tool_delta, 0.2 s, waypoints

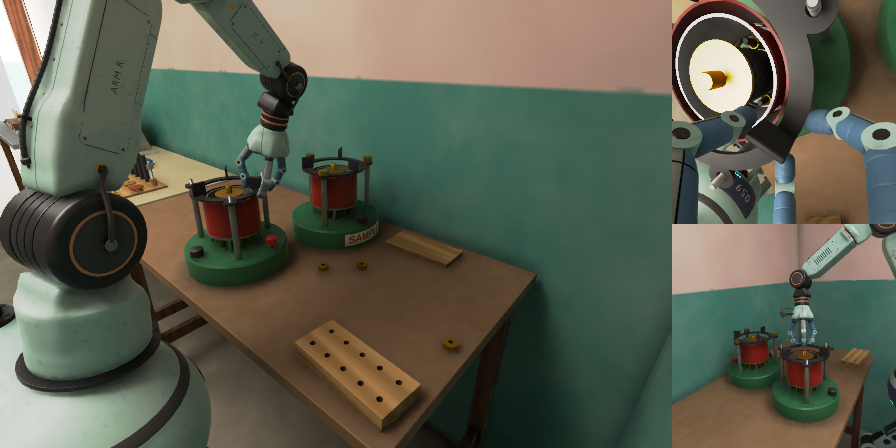R -186 294 836, -31 95 6, 92 32 -22, 43, tips 0 -33 148, 25 15 145, -23 15 146. Base. Camera 506, -1 43 90, 100 2 0

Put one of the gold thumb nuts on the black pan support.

R500495483500500499502t500501499i501500500m497501500 B500500500
